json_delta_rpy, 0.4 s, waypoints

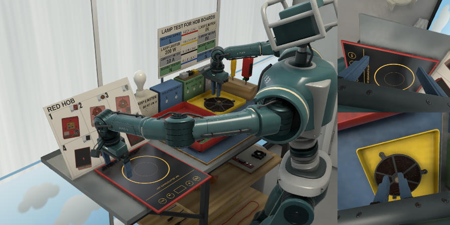R 459 -450 96, 0 -1 -100, 94 -34 0, 20. L 558 340 122, -6 -17 -98, 94 -35 0, 110. Base. Camera -119 1390 986, 37 -81 -46, -91 -41 0

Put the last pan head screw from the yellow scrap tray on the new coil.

{"right": {"position": {"x": -59.7, "y": -94.3, "z": -9.9}, "rotation": {"roll": 0.0, "pitch": 0.2, "yaw": 0.0}}, "left": {"position": {"x": 0.0, "y": 0.0, "z": 0.1}}, "base": {"forward": 0.1, "left": 0.0, "turn_left": 0.0}}
